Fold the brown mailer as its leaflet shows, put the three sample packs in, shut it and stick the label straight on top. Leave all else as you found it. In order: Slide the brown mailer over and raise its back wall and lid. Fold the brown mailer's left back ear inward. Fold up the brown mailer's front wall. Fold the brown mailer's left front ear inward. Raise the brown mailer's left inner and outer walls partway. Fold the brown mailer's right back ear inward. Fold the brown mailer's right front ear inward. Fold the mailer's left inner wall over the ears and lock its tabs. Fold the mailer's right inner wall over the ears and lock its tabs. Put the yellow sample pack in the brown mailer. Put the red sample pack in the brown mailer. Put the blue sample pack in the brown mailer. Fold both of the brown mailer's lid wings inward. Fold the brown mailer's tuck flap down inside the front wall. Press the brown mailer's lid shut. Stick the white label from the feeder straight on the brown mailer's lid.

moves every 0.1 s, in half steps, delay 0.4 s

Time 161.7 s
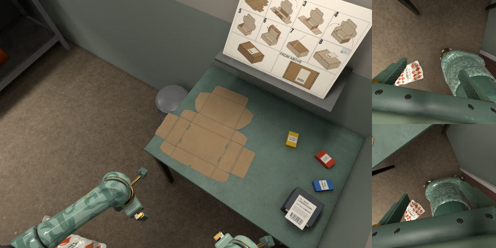C563 R517712246500600501563500422110e518649173 L440723285501600500562499422110e383660240

hold
B501502501
B503509504
B507518508
B510527512
L498502504 B513535516
B515542519
B517548521
B518553524
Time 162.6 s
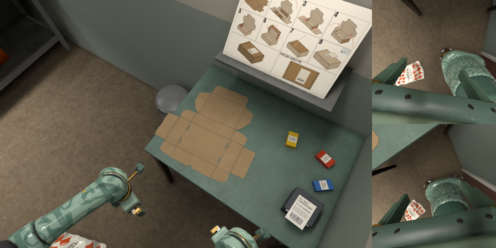C563 R514712252500600501564501423110e517649178 L436723290501600500564500423110e381660243

B520557526
B521560527
B521561527
B521561527
B521559526
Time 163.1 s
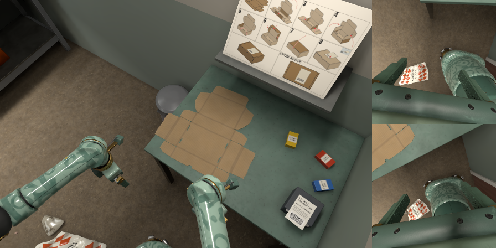C563 R498712284500600501570501429110e507649208 L417723315501600500570500428110e367660262

B520556525
B518552524
B516548522
B514541518
B512533515
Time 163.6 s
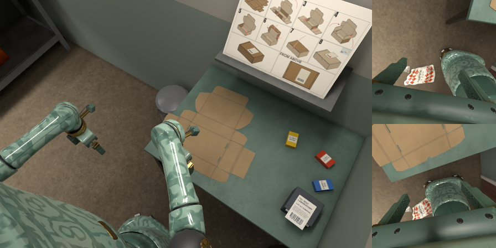C563 R473712322500600501577500436110e490649247 L390724345501600500577499436110e345660287

B510525511
B507517507
B503508503
hold
hold
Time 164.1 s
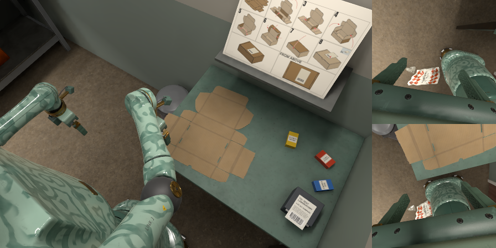C563 R453712347500600500581500442110e475649275 L369724363501600500581499442110e328660303

hold
hold
hold
hold
hold
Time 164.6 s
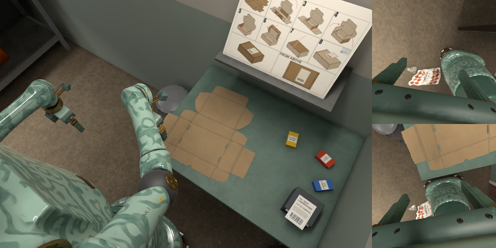C563 R451712350500600501582500443110e472649280 L366723365501600500582500442110e324660307

R535476486507482499500 L536468512502518493500
R570452475514462501496 L570438525504538486496
R587444466517456501500 L584428529506544485500
R587444466516454500495 L583428527507544484494
R584444469516454500500 L580430527506546482500
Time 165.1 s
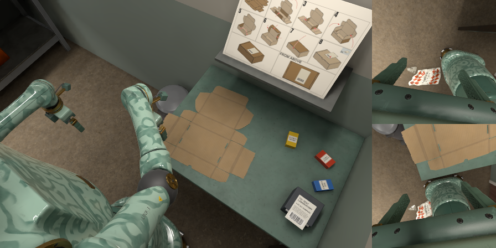C563 R452711350500600501583501444110e472649280 L367723366502600500581499441110e324660307

R582444470516456500496 L580430530504544483496
R585444468516456500500 L584428529506544485500e540496560
R586442469517454501496 L583428527507544484496e544494559
R584444469518456500500 L582430526506544482500e546488561
R582444470517456499496 L580428527504544483496e551484564
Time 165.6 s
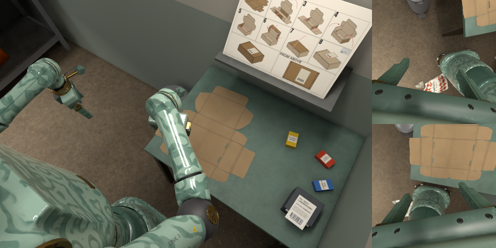C563 R474696341496598517598507483097e494650264 L389703373517598502548493413097e328659320

R582444470516456500500 L581428528504544483500e557480565
R584444469516456500491 L583430527506544482491e561476561
R584444469517456501500 L583428527506544482500e566472557
R578446471516458500500 L576432525506540485500e565470550
R548468483510474499500 L546458514504524492500
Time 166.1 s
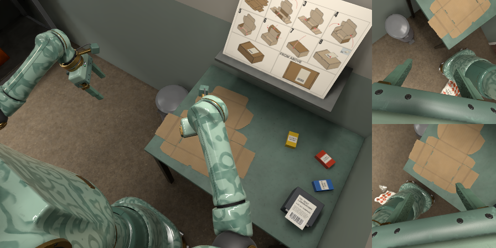C563 R497680333486595529596505527089e512643247 L412683381532595497506494400089e341656337

R515490496 L514486504502508496500
R497498500
hold
hold
hold
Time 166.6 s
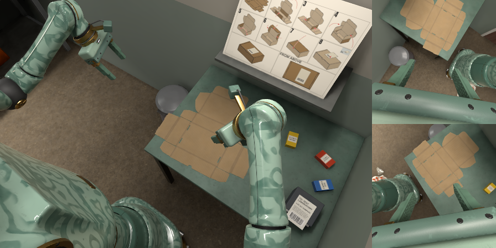C563 R516668326475590535582500557080e521634237 L430668387540591489473500404080e356649352

R499502498 L500502500
R499508498e506500498 L500508500e485496513
R500518500e512504495 L500516500e472498523
R500526500e513514497 L498526501e471506524
R500532500e512522498 L500532500e475514523
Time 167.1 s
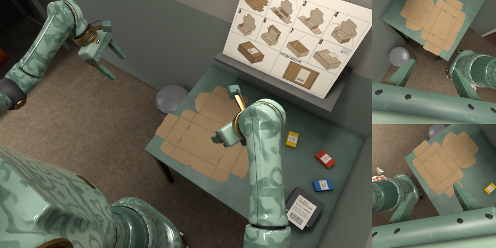C563 R515668326476591535582500557080e521634237 L430668387541591489474500404080e356649351

R500540500e512528498 L500538500e478520521
R500548500e509534498 L499546498e480526517
R500552500e509536498 L500552500e482528515
R499544498e509536498 L498544501e484528516
R499542498e509536498 L498542501e487530513
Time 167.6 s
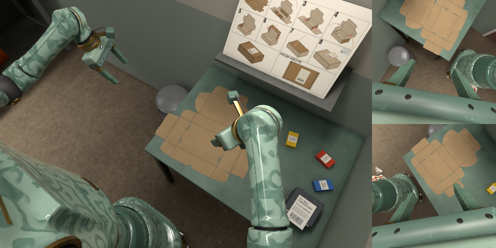C563 R515676326476591535582500557080e524637236 L430676387541591489474500404080e351651356

R499538498e508534501 L499538498e490530513
R500538500e508534501 L499538498e490530513
R500538500e508534501 L502540499e493530514
R500538500498500501500e508534501 L500538500e493530514
R499538498e508536501 L500536500e493530514
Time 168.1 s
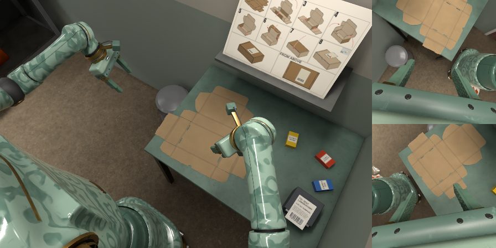C563 R515689326476591535582500557080e526647235 L430689387541591489474500404080e346659360

R499540498e510536499 L498538501e493530514
R502538499e510536499 L500538500e493532514
R502540499e510536499 L499540498498500501500e495532512
R500540500e510536499 L499540498e495532512
R498540501e508536501 L500540500e492532512
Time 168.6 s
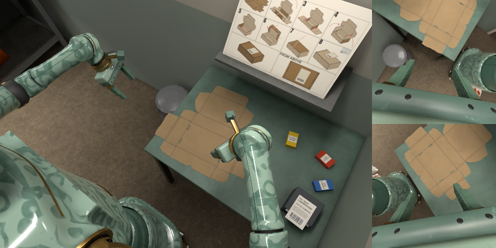C563 R515700326475591534582501557080e529657235 L430700387541591489474500404080e344667364

R500538500e510536499 L500538500e492530512
R499534498e510534499 L500536500e493530514
R499536498e510536499 L500538500e492532512
R500540500e510536499 L500538500e492532512
R500540500e510536499 L500538500e492532512
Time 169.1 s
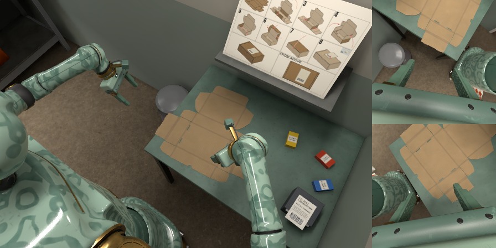C563 R515712327475591534582501557080e531667235 L429711387540591488474499404080e342676367

R499538498e510536499 L499538498e492530512
R499536498e511534501 L499538498e492530512
R500538500e511534501 L500538500e493530514
R500538500e511534501 L500538500e493528514
R500536500e511532501 L500536500502500499500e493528514
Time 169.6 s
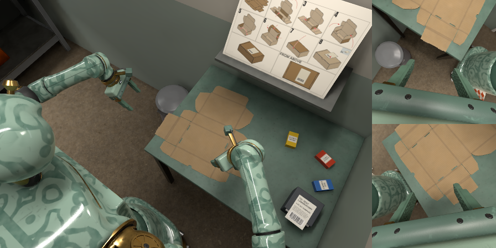C563 R515722326475591534582501557080e534677235 L430722387540591488474499404080e340685371

R499534498e513532500 L500534500e492526515
R499530498e513530500 L500530497e494524518
R500522500502500499500e513524500 L499520498e494518518
R500512500e510512499 L499510498e495506512
Le497496505
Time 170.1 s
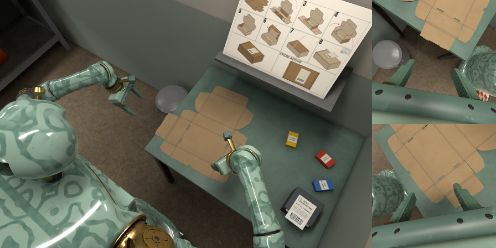C563 R515733326475591534582501557080e537686236 L430733387541591489474500404080e338693374

hold
hold
L500504500500500500500
hold
R498500501502498499500 L506500500499498498500
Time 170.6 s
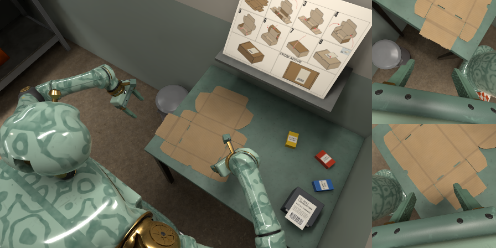C563 R515737326476591535582500557080e540691236 L429737387541591489474500404080e337696378

R495500525510492487500 L542506507492486494500
R491500552520484470486 L587514516484472490488
R487500563523480462500 L606518521480464485500
R486500564523480462484 L612516521479462484483
R479506556525480461500 L610516520479462484500
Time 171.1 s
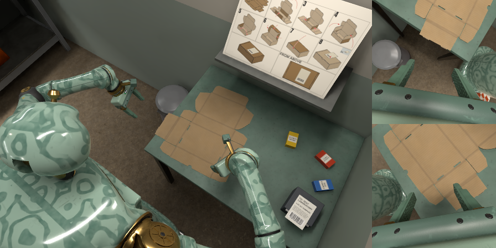C563 R515737327477591536581498558080e540691236 L431737387542590489476499403080e337696378

R475512547525480461487 L610516520480462485488
R466518537525478461500 L612516521480462485500
R459524526525478461486 L612516521480462483488
R452532514526480463500 L612516521480462483500
R445536507526480463487 L612516521480462485487
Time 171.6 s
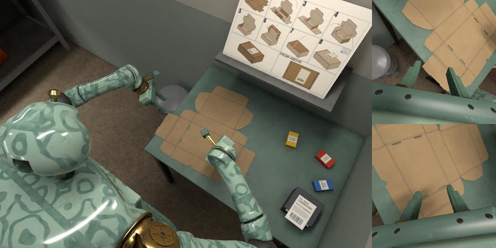C563 R511738344500585553562459567041e536700246 L460742393557581488507480402044e358707378

R447538502523480462500 L612514521480462485500
R453540500521480466487 L609514521482462484490
R467546499515488480500 L589524516484468487500
R485552497506496492500 L564534511489478491494
R494546500 L534544506495486494500
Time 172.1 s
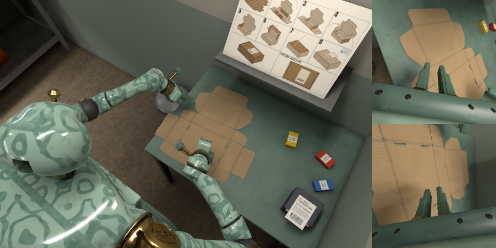C563 R499746349516567572528427562013e526713246 L491747399570571495535458416018e384713373

R499534498 L508548501
R499526498 L497544500
R500520500 L499532498
R502512499 L500518500
hold
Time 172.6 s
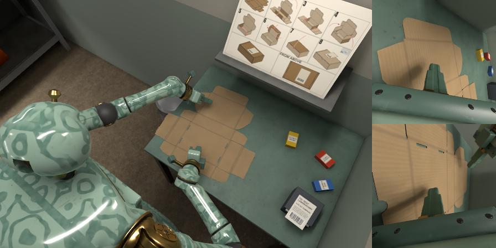C563 R493759349519558579513419557000e519719243 L509756403576564502548446431000e404711366

hold
hold
R500506497 L500506500
R497508500 L496510501
R474510506497502500500 L477514506500502500500
R446510514496504501500 L455516514498506501500
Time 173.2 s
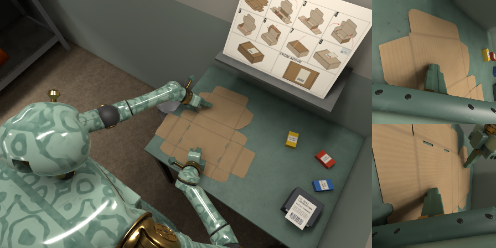C563 R493762349519558579513418556000e518720243 L509761403577564503548446431000e406711364

R430512519497506503500 L442516518500506503500
R429512521 L437516519500506503500
R430512519497504503500 L440516516498506504500
R429512521497504503500 L439518517
R429512521496504501500 L438518516500504503500
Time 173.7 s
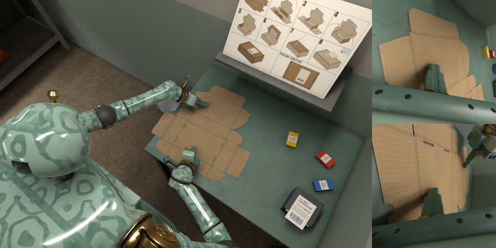C563 R486762351521558579514418556000e514724245 L504762404578563501545445429000e403713365

R429512521496504501500 L438518516500506503500
R430512519497504503500 L438518516500506506500
R433512520497504503500 L440518516500506506500
R455512514495502504500 L459518511
R481512505
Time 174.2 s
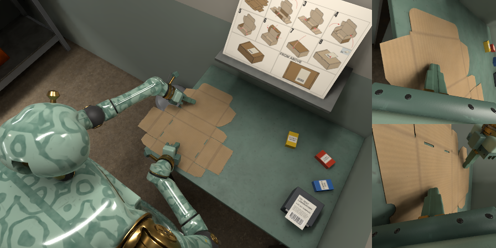C563 R468762357525557578517418555000e496732253 L488762409578562497541445427000e389717368

hold
L493518501
L493514501
R498512501 L493484501498500507500
R498516501 L490450501499502508500
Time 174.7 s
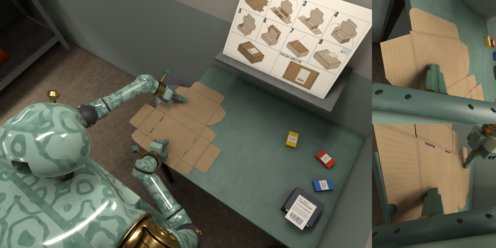C563 R457762360528557577519418554000e483735258 L480762411578562495539445426000e381717369

L484442503508510504500
L472462508516520500500
L459494511523532494500
L449514511532544491500
L442524512535548492500
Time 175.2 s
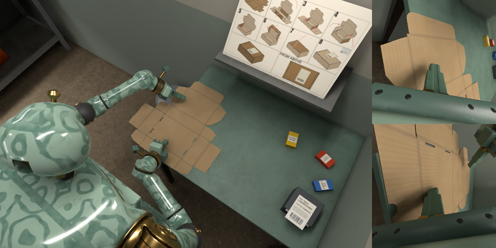C563 R457762360527557577519418554000e484736258 L478755411576565494540447425000e379716371

L445522512535546489500
L443522513535546489500
L445522512535546492500
R500514500496500501500 L457524508532540491500
L471530503528532492500
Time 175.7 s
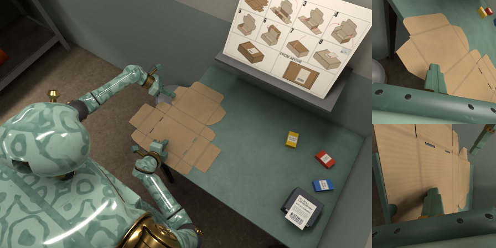C563 R457762360527557577519418554000e484735258 L465756414576563485506470405000e372715373

L503542495517516496500
L537552485
L556560479500496500500
L559552480
L542502485498506494500
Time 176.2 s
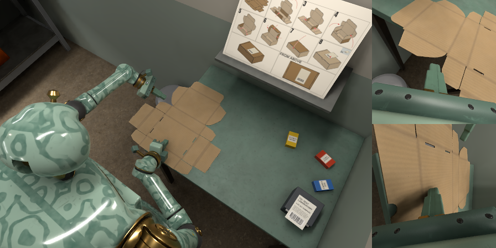C563 R457762360527557577519418554000e483735258 L454763416574563476470500405000e369714373

L523442494496518485500
L508418488492526481500
L498414476490530479500
R499518498 L488424463490536482500
L477434454490546485500
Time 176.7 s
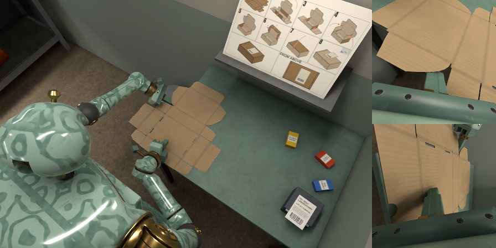C563 R457762360527557577519418554000e483736258 L466771412576559473467500406000e383716371

L471454443490552488500
L467468436491550492500
L468484433497540500500
R500520500 L470496436504530505500
L474508444508524506500
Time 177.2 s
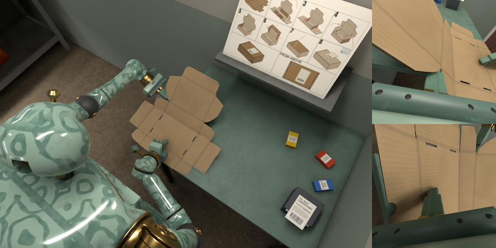C563 R457762360528557578519418553000e483735258 L463751403570544444437501422000e384710376

L477516454508520506500
L479520460506516508500
L482520466506514508500
L488514479504510505500
L495506491
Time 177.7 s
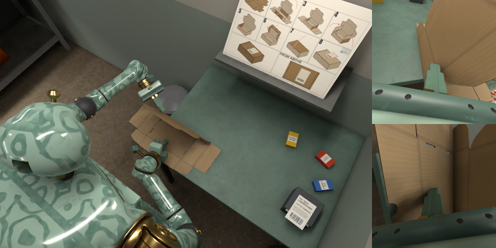C563 R457762360527557577519418554000e483736258 L455749388549547427417502445000e381712375

hold
hold
hold
R503516500 L513480528489494493500
L529462562481486490500
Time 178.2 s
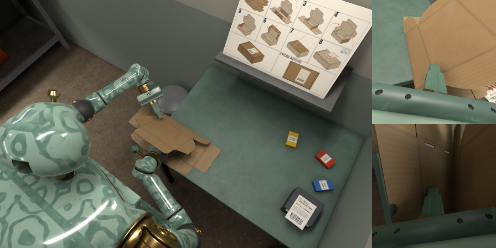C563 R457762360527558577519418554000e484735258 L452752383541552425412501452000e378714373

L535480583488470495500
L532510588497458500500
L506532573509462508500
L479544556517472517500
L457552542522478523500
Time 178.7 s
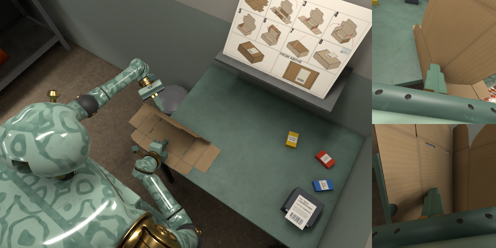C563 R457762360527557577519418554000e484735258 L456747392550543425416501445000e384710376

L448550531525482526500
L450522500521486525500e408528486
L460492468518488521500
L475476448514490517500
L488472442510494512500
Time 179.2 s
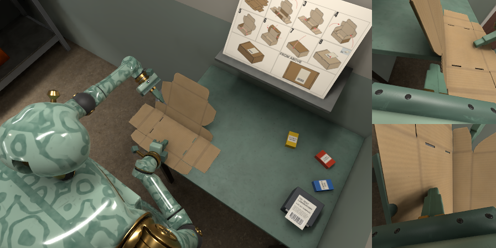C563 R457762360527557577519418554000e484735258 L452757408562559448435500424000e381708378

L506476442505498506500
L522484445
L540492454498500501500
L554498462
L553506476
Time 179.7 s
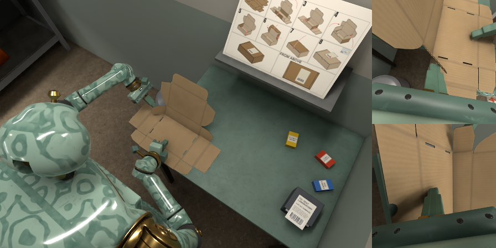C563 R457762360527557577519418554000e484736258 L445754397555575463443501418000e358713373

L544510490
L526506499
L510502502
hold
hold
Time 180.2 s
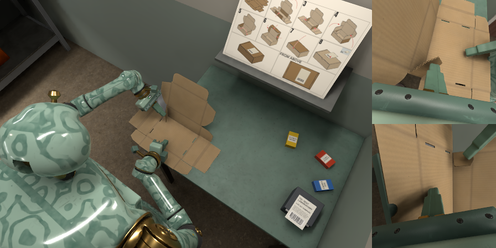C563 R457762360527557577519418554000e484736258 L456754387554576463443501418000e362716372

hold
R506492500494510508510 L491478495503494497500
R509470505492522515509 L478456490509486495500
R511468509492536522500 L469454484510482494500
R511484507491544526500e428500524 L470466480509484495500
R508494504494530518500e468496524 L481482487
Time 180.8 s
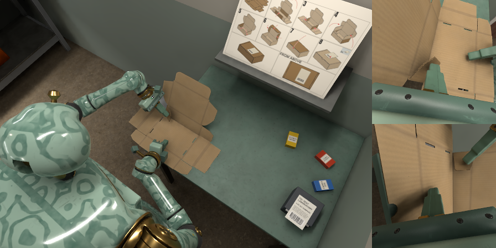C563 R457762360527557577519418554000e484736258 L458754387554576463443501418000e365716372

R504498502497510505500e511494519
R506500500498508504506e515496518 L495502494500498500500
R509498505496528517500 L478508477505492496500
R509496508494538524500e448494528 L467510470506488495500e452514462
R505498503494524515500e490492529 L477504482
